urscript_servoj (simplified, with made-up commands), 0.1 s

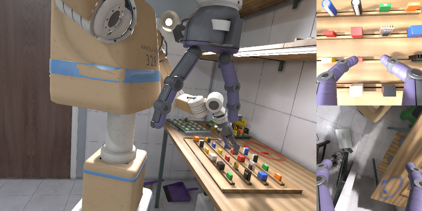R joints 150 59 -121 144 -81 34 129, 241 -343 1139, 0 0 -100, 76 64 0, 126, tips 0 -74 146, 0 74 147. L joints 25 21 -58 103 43 -92 123, 442 217 889, 48 18 -86, 33 -94 -1, 38, tips 0 28 146, 0 -27 147. Torso joints 591. Base. Camera 217 -637 1204, -14 97 -19, 98 16 11
right: servoj([2.6234, 1.0347, -2.1145, 2.5055, -1.4099, 0.5961, 2.2481])
right: rq_move(0)
right: set_thumb([0.000, -0.074, 0.146])
right: set_index([0.000, 0.074, 0.147])
left: servoj([0.4398, 0.3613, -1.0178, 1.7959, 0.7545, -1.6083, 2.1480])
left: rq_move(178)
left: set_thumb([0.000, 0.028, 0.146])
left: set_index([0.000, -0.027, 0.147])
set_torso([0.591])
set_base([0.000, 0.000, 0.0000])

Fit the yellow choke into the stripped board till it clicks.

right: servoj([2.6241, 1.0360, -2.1144, 2.5060, -1.4099, 0.5970, 2.2479])
left: servoj([0.4799, 0.2680, -1.0346, 1.7009, 0.7409, -1.5963, 2.1536])
left: rq_move(179)
set_base([0.000, 0.000, -0.0003])
